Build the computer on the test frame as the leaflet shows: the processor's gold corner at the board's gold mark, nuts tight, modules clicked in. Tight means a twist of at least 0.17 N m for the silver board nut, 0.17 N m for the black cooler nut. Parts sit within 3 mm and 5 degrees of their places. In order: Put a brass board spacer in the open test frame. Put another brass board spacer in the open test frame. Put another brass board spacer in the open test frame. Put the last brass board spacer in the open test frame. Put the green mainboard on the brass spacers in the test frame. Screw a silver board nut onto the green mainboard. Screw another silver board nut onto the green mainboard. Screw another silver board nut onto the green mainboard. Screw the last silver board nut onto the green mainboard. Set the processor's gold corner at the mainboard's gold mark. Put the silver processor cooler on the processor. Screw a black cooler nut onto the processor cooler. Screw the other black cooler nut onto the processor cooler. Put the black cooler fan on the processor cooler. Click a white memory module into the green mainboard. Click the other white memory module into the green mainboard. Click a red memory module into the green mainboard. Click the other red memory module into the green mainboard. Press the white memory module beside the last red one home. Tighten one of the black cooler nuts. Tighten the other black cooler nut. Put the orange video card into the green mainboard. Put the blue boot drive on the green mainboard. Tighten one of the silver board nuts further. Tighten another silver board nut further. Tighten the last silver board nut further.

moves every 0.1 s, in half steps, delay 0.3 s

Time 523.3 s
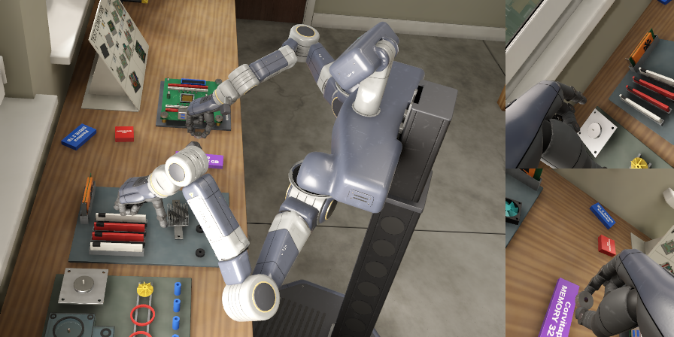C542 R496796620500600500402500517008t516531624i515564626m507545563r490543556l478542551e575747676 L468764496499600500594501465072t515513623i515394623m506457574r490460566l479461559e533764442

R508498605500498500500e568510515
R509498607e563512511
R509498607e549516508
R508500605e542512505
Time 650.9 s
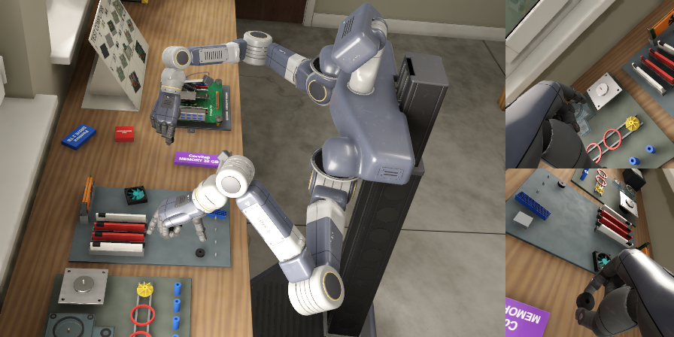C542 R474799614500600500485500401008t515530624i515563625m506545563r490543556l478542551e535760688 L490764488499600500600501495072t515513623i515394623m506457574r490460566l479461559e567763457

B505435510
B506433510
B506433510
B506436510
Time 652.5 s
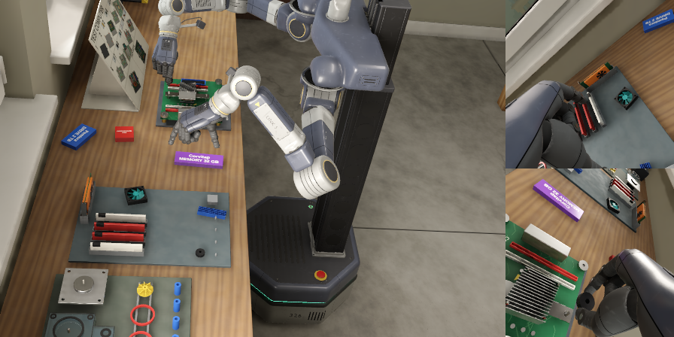C542 R466800687500600499495499400008t515530624i515563625m506545563r490543556l478542551e519760765 L494764563500600499600501504072t515513623i515394623m506457574r490460566l479461559e574764538

hold
hold
hold
hold
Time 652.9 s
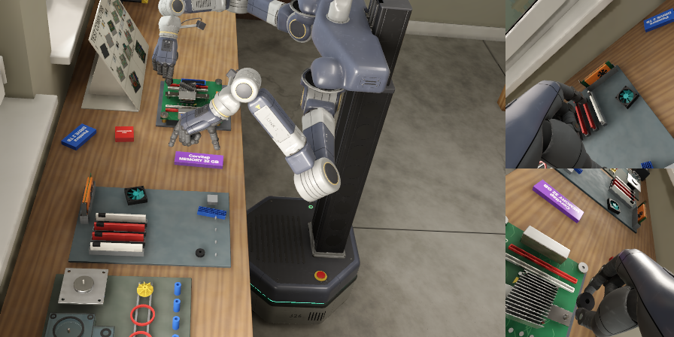C542 R466799686500600500495500400008t515530624i515563625m506545563r490543556l478542551e519760765 L494764562499600499600501504072t515513623i515394623m506457574r490460566l479461559e574764538

hold
hold
hold
hold
hold
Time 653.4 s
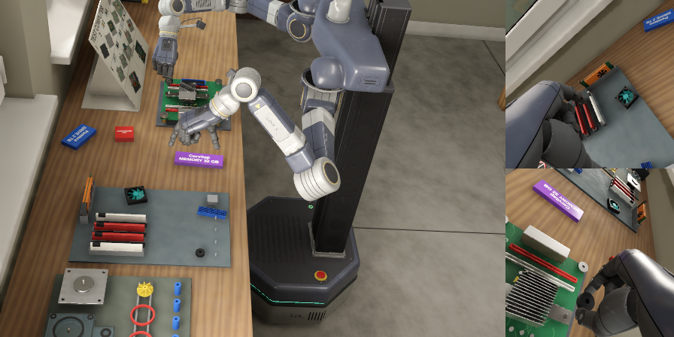C542 R466799686500600500495500400008t515530624i515563625m506545563r490543556l478542551e519760765 L494764562499600499600501504072t515513623i515394623m506457574r490460566l479461559e574764538

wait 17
R501492512
R499488520500498500500
R499510520
R502534513500498500500
R502528506
hold
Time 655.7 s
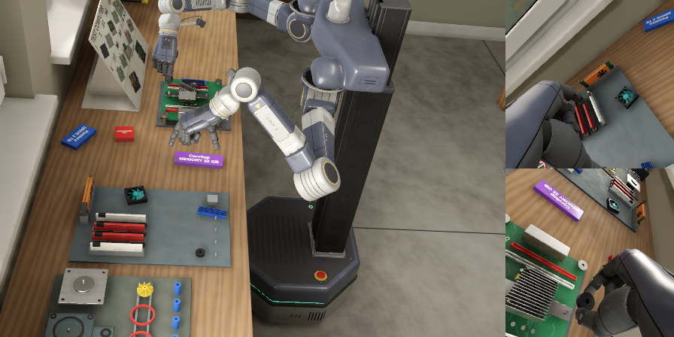C542 R466798689500600500495500400008t515530624i515563625m506545563r490543556l478542551e520760766 L494764562499600499600501504072t515513623i515394623m506457574r490460566l479461559e574764538

hold
hold
hold
hold
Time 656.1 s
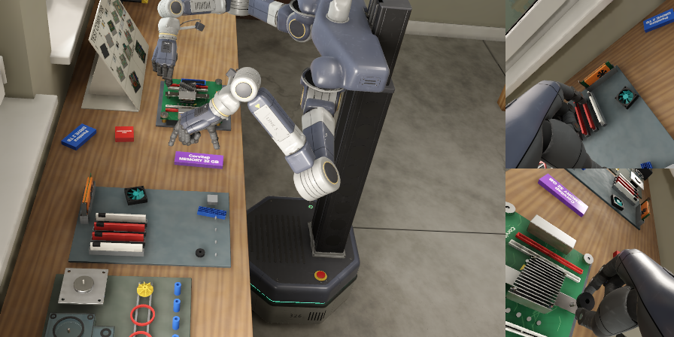C542 R466803690500600500496500400008t515530624i515563625m506545563r490543556l478542551e521763766 L494764562499600499600501504072t515513623i515394623m506457574r490460566l479461559e574764538

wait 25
R503502501
R503506501t499510497i502488496
R503508501498500501500
R502508499
R502508499499500503500t501512497
R503510501
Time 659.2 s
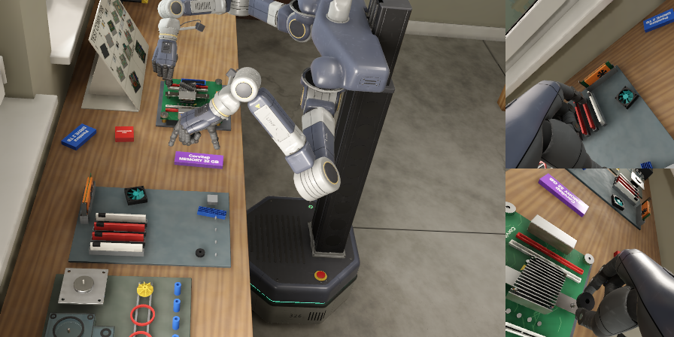C542 R466804689500600500496500400009t514530624i515563625m506545563r490543556l478542551e521764766 L494764562499600499600501504072t515513623i515394623m506457574r490460566l479461559e574764538

R503510501
R503510501e500500500
R503508501
R501508502
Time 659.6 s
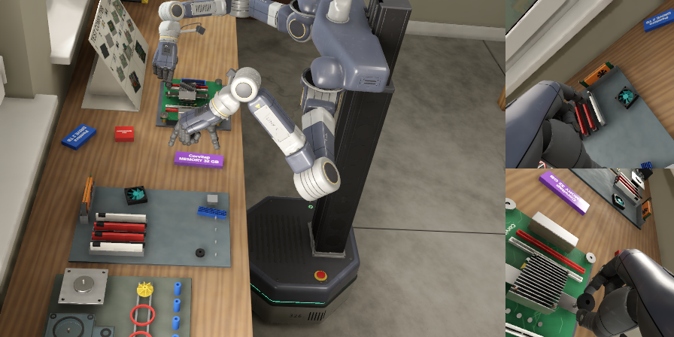C542 R466807689499600499496499400009t513530624i515562625m506545563r490543556l478542551e521765766 L494764562499600499600501504072t515513623i515394623m506457574r490460566l479461559e574764538

R501510502
R501510502
R501510502
R503508501t503512497
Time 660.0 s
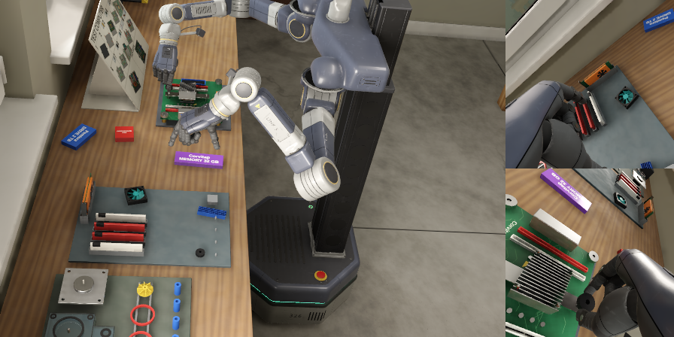C542 R466809689499600499496499400009t513530624i515562625m506545563r490543556l478542551e522766766 L494764562499600499600501504072t515513623i515394623m506457574r490460566l479461559e574764538

R503508501
hold
R501498502
hold
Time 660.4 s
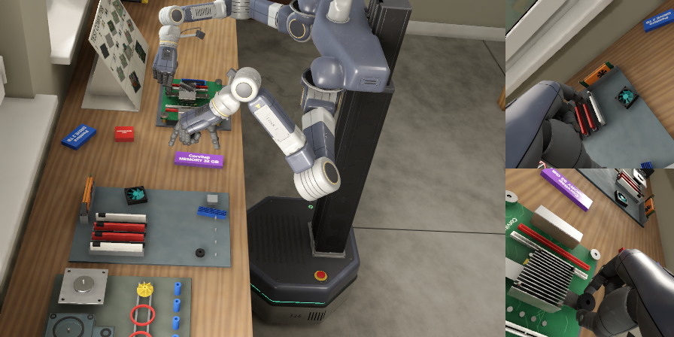C542 R466810689499600499496499400009t514529625i516562624m506545563r490543556l478542551e522766766 L494764562499600499600501504072t515513623i515394623m506457574r490460566l479461559e574764538

hold
hold
hold
hold
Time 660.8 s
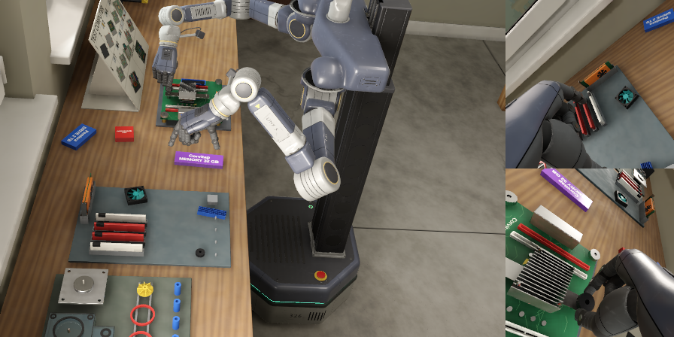C542 R466810689499600499496499400009t515529625i515562624m506545563r490543556l478542551e522766766 L494764562500600499600500504072t515513623i515394623m506457574r490460566l479461559e574764538

hold
hold
R503490501
R503480501
R503474501
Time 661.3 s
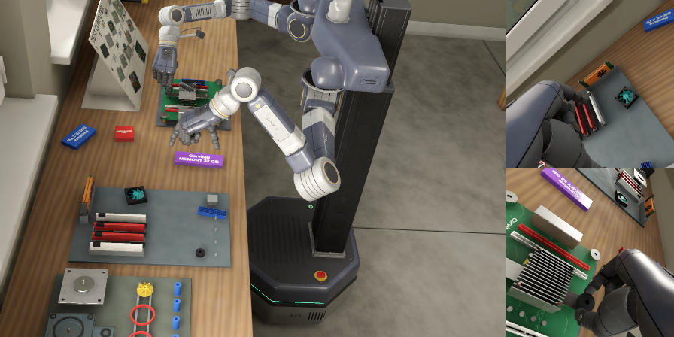C542 R466810689499600499496499400009t515529625i515562624m506545563r490543556l478542551e522766766 L494764562499600499600501504072t515513623i515394623m506457574r490460566l479461559e574764538

R503474501
R501484502
hold
hold
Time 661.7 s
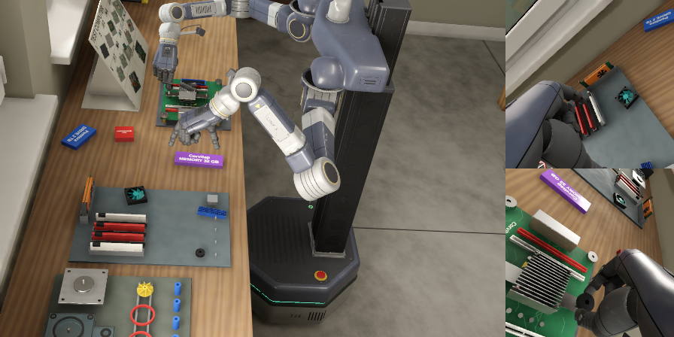C542 R466806689499600499496499400009t515529625i515562624m506545563r490543556l478542551e521764766 L494764562500600499600501504072t515513623i515394623m506457574r490460566l479461559e574764538

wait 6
R503498501
hold
hold
hold
R501500502
R502504499
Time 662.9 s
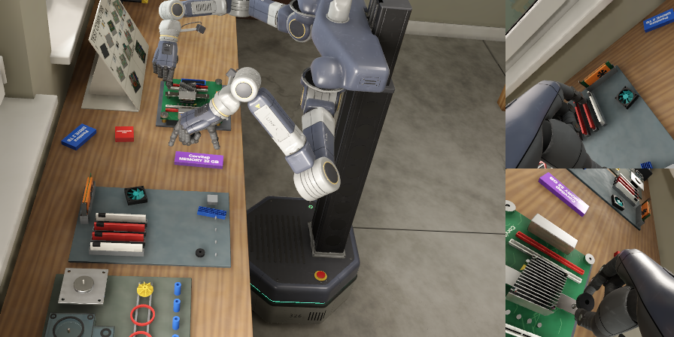C542 R466805689499600499496499400009t515529625i515562624m506545563r490543556l478542551e521764766 L494764562499600499600501504072t515513623i515394623m506457574r490460566l479461559e574764538

R502508499503500501500
R502510499506500501500
R503510498t500513497i502490498
R502510499
R503510501
